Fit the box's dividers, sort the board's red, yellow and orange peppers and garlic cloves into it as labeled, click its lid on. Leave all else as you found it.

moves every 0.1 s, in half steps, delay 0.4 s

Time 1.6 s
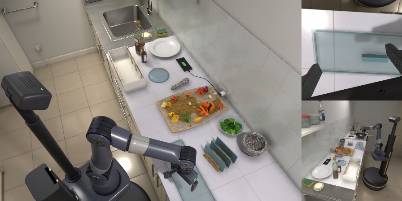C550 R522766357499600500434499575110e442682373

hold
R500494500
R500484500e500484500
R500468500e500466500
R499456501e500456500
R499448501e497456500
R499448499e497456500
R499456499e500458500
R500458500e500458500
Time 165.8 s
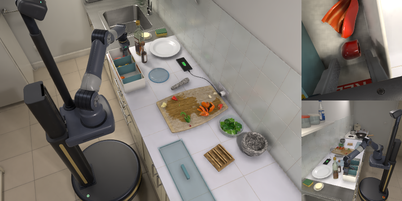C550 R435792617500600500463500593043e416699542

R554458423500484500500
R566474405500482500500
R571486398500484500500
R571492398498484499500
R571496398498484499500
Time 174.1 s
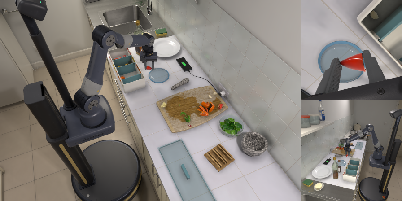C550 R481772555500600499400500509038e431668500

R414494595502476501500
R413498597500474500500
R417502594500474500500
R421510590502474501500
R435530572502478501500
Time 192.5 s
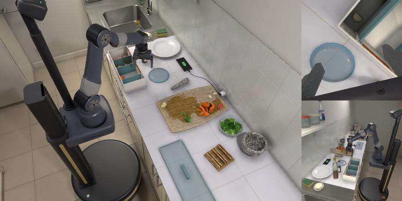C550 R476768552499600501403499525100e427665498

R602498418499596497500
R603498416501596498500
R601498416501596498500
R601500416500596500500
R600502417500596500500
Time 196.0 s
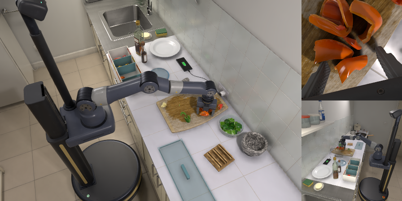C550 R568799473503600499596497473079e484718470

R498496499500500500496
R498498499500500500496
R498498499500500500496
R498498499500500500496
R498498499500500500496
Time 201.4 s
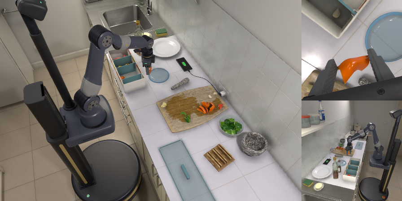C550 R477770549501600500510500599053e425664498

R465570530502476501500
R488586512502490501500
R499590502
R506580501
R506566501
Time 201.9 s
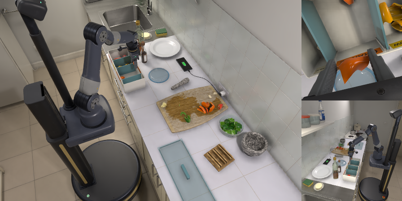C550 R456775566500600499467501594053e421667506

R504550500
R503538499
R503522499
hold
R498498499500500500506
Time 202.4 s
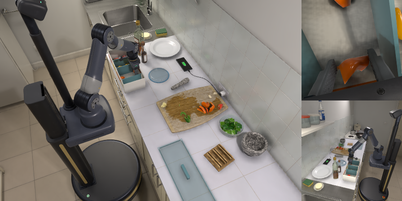C550 R456799568500600500462500593053e427677519

hold
R499498497500500500506
R501498498502500501506
R501498498502500501506
R499498497500500500506
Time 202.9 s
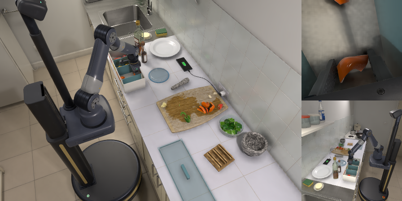C550 R456803568500600500462500593052e428679520

R499498497501500498506
R499498497501500498506
R499498497500500500506
R501500498500500500513
hold
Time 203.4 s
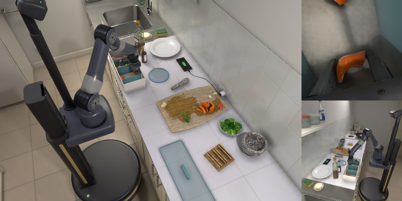C550 R456803568500600500462500593048e428679520

hold
R499498497
R499488497
R499470497
R499450497
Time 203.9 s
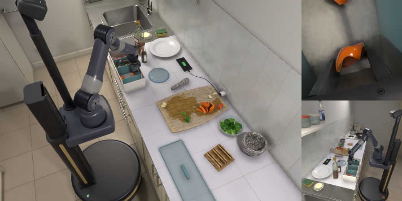C550 R456803568500600500462500593055e428679520

R499432497
R499416497
R502404496
R514406484499498502526
R535422465
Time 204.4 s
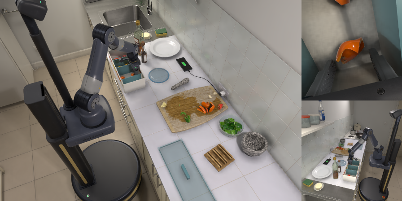C550 R456795568501600500462500593059e425674515

R560448444500496500500
R580470428498494499500
R589484417498492499500
R595490413500492500500
R595494413500494500500
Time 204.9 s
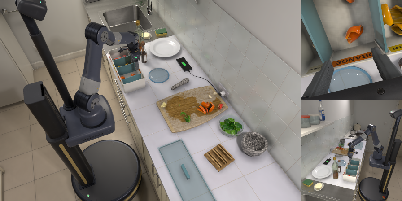C550 R460774565500600500462500592071e422666505

R595496413498494499500
R594498412498494499500
R595498413499494497500
R596500411499494497500
R593500414498492499500
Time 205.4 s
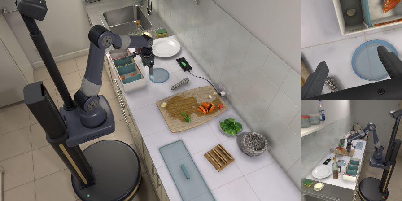C550 R483769544500600501456499590085e430665495

R595498413498492499500
R595498415500494500500
R595500415500494500500
R595500415499494497500
R592500416499494497500
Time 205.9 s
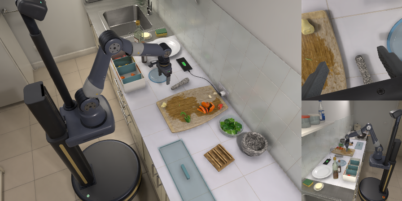C550 R509769521500600500450500587085e442669488

R593502414498494499500
R589504417498494499500
R582504425500494500500
R566502440501496498500
R545502457499496497500
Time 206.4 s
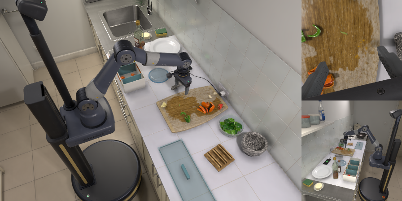C550 R535769498500600500445500583085e458678480

R524500476
R509500489
hold
hold
R509514504500508500496
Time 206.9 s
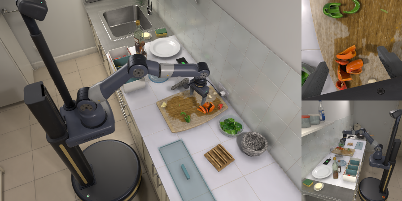C550 R555771480500600500441500580085e472693472

R521532507500514500500
R534554508500522500496
R535566509501526498500
R525574507501518498496
R512570503
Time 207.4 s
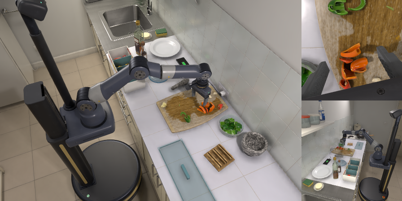C550 R558773479500600500444500583081e476699472

R503558499500500500497
R499548497
R499538497
R498530499
R498516499
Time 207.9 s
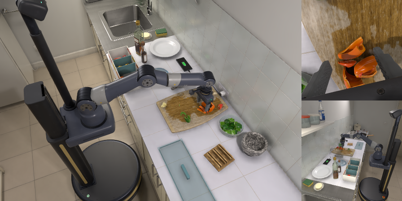C550 R564790481500600500456500590073e482711473

hold
hold
R497498501500500500496
hold
hold
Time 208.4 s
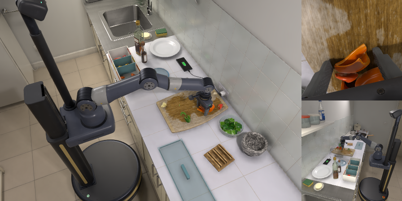C550 R565800480500600500456500590070e483716473

R498498499500500500496
hold
R498498499500500500496
hold
R498500499501500498496
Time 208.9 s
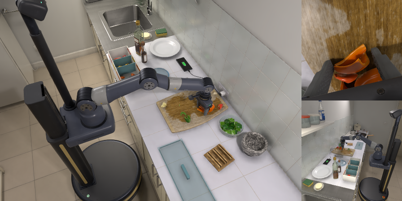C550 R564800481500600500456500590062e483716474

hold
R498498499500500500496
hold
R498498499500500500496
R498496499
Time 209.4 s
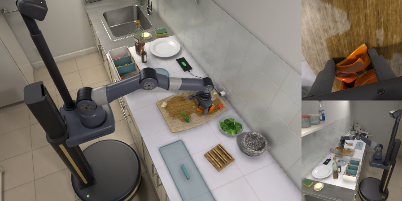C550 R564800481500600500456500590056e483716474

R498482499500500500506
R498464499
R498446499
R496434498500500500506
R496426498
R496422498
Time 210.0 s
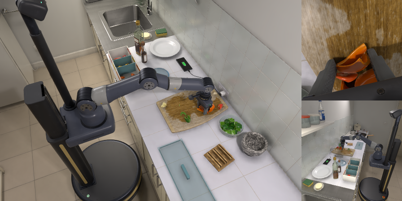C550 R565797481500600500456500590054e483714473

R497434501
R497452501
R498476499
hold
hold
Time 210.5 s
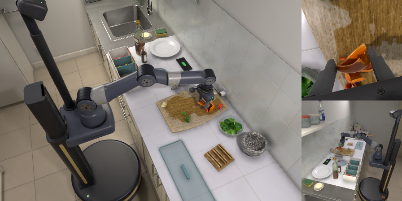C550 R564781480500600500456500590054e480709473

hold
R480498511500494500500
R460496526500488500500
R435492543501480498500
R417494555500474500500
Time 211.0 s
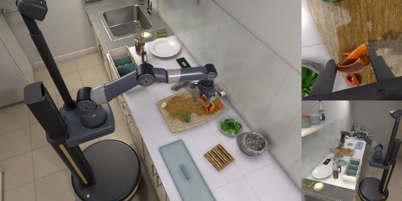C550 R565775480500600500456500590054e480708473

R398492566500470500500
R392492570500468500500
R390490571499468502500
R390492571501466503500
R389492573501466503500
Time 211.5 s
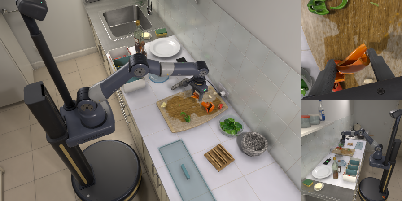C550 R552774489500600500443500582054e470692477

R390492570500468500500
R390492571500468500500
R390494571501466503500
R392494570501468503500
R394492571502468501500
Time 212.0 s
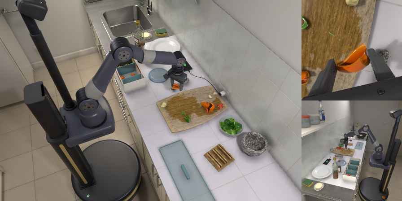C550 R523772509500600500421500561054e451674484

R391492572500466500500
R391496572499466502500
R391498572501464503500
R394500571502464501500
R397508568502464501500
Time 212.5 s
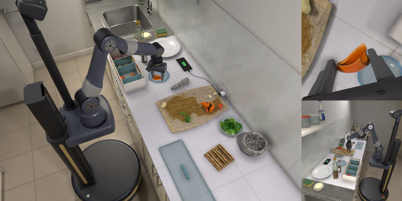C550 R494771529501600500406501534054e433665490

R406520563501466503500
R433544547501474503500
R459570528500484500500
R484586512
R497588503
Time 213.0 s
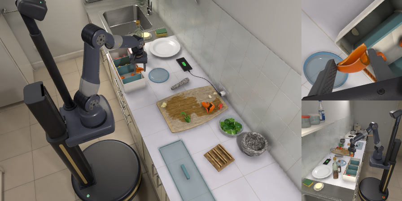C550 R465771548501600500400501501054e421661495

R501582498
R501566498
R501552498
R501540498
R501522498
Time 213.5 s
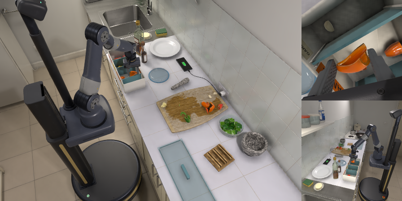C550 R454790556500600499401500488054e423668507

R499506497
hold
hold
R499500497500500500511
hold
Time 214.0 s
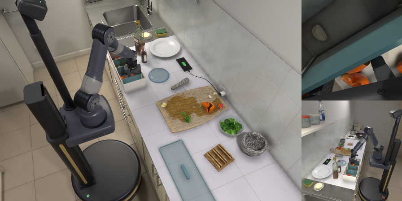C550 R454803556500600500401500488054e428674514

hold
hold
R501488498
R501470498
R499448497
R500430496
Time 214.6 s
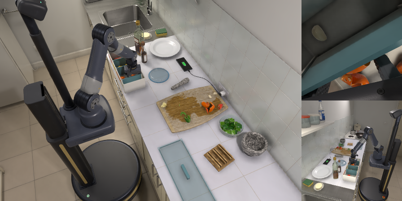C550 R454803556500600500401500488065e428674514

R500414496
R502398495
R520406485500514500515
R550426472500538500500
R578454458500560500500
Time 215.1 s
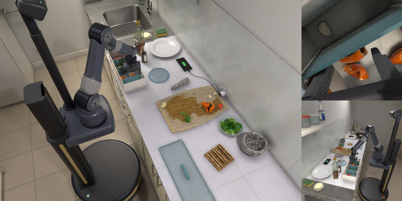C550 R454793556500600500401500488065e424669509

R600472446501574498500
R610484439501578498500
R616492436501578498500
R615496437501574498500
R615498437501570498500
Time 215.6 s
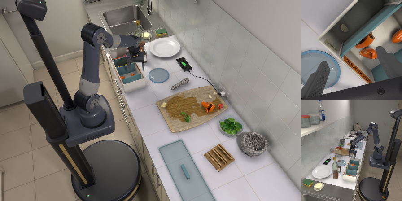C550 R464772550501600500401501514080e421662496

R615498437501572498500
R615500437501574498500
R615500437503574497500
R613498437503572497500
R613498438502572496500
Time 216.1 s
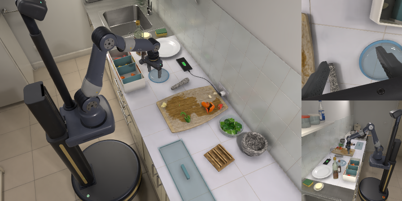C550 R498769533502600500439501579080e438667491

R612500440502572496500
R614500439503570497500
R613500438503566499500
R607502440503566499500
R598504447502566496500
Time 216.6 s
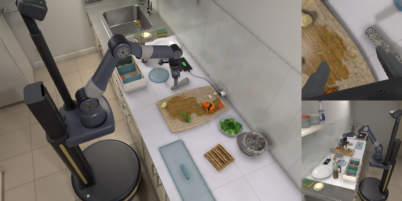C550 R526769517503600500497500600080e452676488

R581504455502558496500
R558502469502542496500
R534500482501524498500
R512500492501510498500
R501500498
